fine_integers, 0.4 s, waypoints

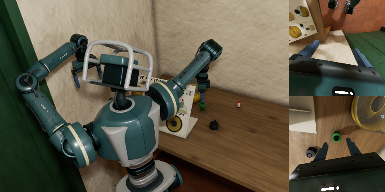R 193 -627 102, -1 -2 -100, 69 -73 0, 60. L 363 -10 422, 0 0 -100, 0 100 0, 110. Base. Camera -754 377 1071, 70 -44 -56, -58 -80 -11
19262,-62664,10230,29093,11562,-274,5958,36265,-961,42235,11,-31416,15,11000,0,0,0

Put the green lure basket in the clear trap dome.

19100,-62727,5576,29398,10922,-81,5958,36290,-954,42227,11,-31416,9,11000,2,10,1
